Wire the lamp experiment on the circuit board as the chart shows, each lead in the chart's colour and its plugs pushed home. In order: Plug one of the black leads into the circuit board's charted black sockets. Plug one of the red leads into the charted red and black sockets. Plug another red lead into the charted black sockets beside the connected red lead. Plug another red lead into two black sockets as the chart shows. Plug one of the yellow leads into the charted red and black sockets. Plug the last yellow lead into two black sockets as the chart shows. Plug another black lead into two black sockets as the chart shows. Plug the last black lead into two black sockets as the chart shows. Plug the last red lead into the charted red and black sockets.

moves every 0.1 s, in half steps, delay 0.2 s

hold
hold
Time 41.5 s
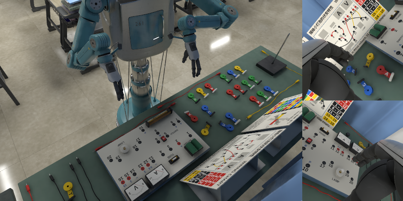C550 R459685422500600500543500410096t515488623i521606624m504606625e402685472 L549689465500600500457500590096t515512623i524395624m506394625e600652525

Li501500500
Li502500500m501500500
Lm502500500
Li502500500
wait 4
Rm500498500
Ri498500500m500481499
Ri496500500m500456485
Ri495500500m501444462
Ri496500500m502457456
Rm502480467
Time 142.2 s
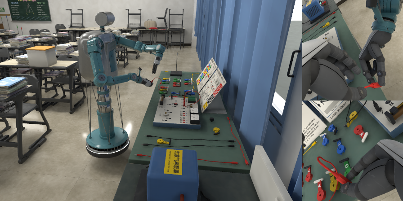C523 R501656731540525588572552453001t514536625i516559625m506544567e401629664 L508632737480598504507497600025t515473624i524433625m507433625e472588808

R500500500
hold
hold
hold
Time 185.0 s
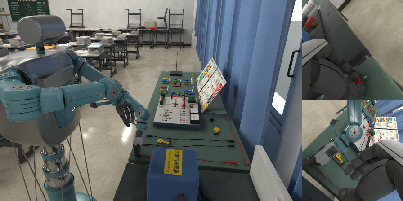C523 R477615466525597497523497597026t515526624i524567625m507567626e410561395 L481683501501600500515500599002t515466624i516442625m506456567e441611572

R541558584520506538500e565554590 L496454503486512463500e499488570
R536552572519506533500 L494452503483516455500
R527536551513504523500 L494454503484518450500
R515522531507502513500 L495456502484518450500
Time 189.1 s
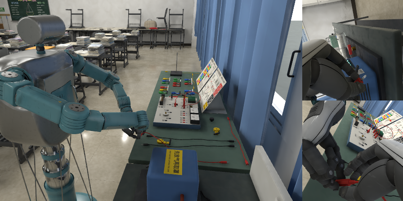C523 R486651498485596524535482592018t515530624i524563626m507563626e430590428 L482655501572558462547500588001t516465625i516442626m507456566e433610604

Rt500505500i500492499m500494499 Li501505499
Rt500500499i500492499m500499499 Lt499495498i501506498
Rt500502499i500498499m500498499 Li501507498
Rt501507498i499499499m499496498 Lm500500499
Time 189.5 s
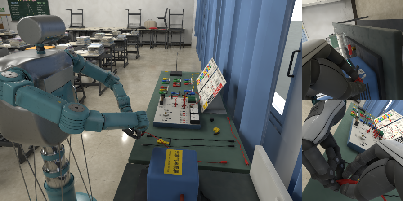C523 R486652498485596524535482592008t515534625i524556626m507557626e430591428 L482655501572557462547500588001t516464625i516441626m507456567e433610604

Rt501511497i498498499m499494498
hold
Rt501508498m500495498
Rt501507498
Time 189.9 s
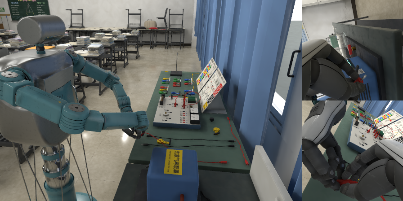C523 R486652498485596524535482592006t515535624i524555625m506557626e430591428 L482655501572557462547500588001t516465624i516442626m507456567e433610604

Lt500496499i501504499
Lt500499500i500501500
Lt500501500i500499500
Lt500501500
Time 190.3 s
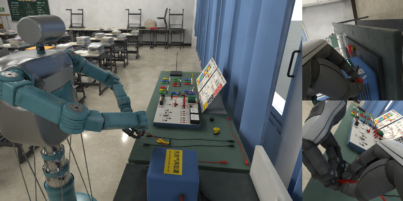C523 R486652498485596524535482592006t515535624i523555626m507557626e430591428 L482655501572557462547500588001t516465624i516442626m507456566e433610604

Lt500502500i500498500
Lt500503500i500497500
R499500502 Lt499506500i499493500m500500501
Lt499509500i499491500m500500502
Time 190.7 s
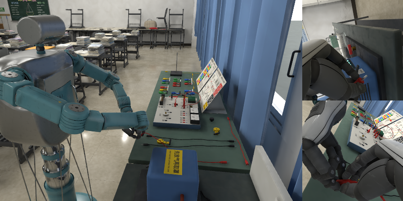C523 R486652498485596524535482592006t516535624i523555626m507556626e430591428 L482655501572557462547500588003t516467625i516440626m507456566e433610604

Lt499507500m500499504
Rt499507498
Lm500499503
hold
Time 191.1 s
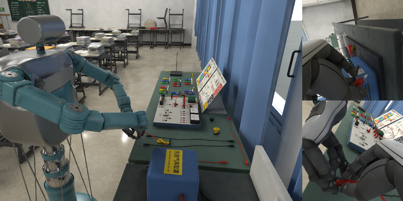C523 R486652498485596524535482592006t516535624i523555626m507556626e430591428 L482655501572557462547500588015t515474625i515432626m507456568e433610604

Lm500500502
hold
hold
Lm500500501
hold
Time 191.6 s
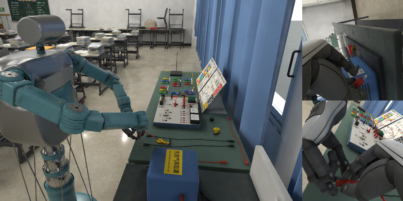C523 R486652498485596524535482592006t515535624i523555626m507557626e430591428 L482655501572557462547500588018t515476625i515430626m507455572e433610604

L499500502
L496498503m499501501
L491494504
R500498500 L487488511
R496486500496498495500 L481480531500494504500m500501501
R492470502489496487500 L481474553502488510500
